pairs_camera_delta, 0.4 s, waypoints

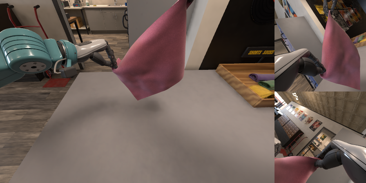R 130 -236 254, -36 23 90, -44 -89 5, 0, tips 16 40 125, 22 51 126, 7 49 126. L -84 -96 391, 45 38 81, -42 89 -18, 0, tips 11 -48 123, 21 -44 123, 1 -53 126. Base. Head 0 43. Camera 1285, 0 -73 -68

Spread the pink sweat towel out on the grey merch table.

R: position x=-8 y=-14 z=+14 rotation rx=-0.7 ry=-7.9 rz=-8.2 grip=+1 thumb thumb_x=+3 thumb_y=+36 thumb_z=-19 index index_x=-3 index_y=-25 index_z=-13 middle middle_x=-3 middle_y=-12 middle_z=-7 | L: position x=+25 y=+28 z=-1 rotation rx=-1.8 ry=+0.8 rz=+3.9 thumb thumb_x=+7 thumb_y=-28 thumb_z=-15 index index_x=-2 index_y=+16 index_z=-10 middle middle_x=+4 middle_y=+13 middle_z=-7 | base forward=+0 left=+0 turn_left=+0.0
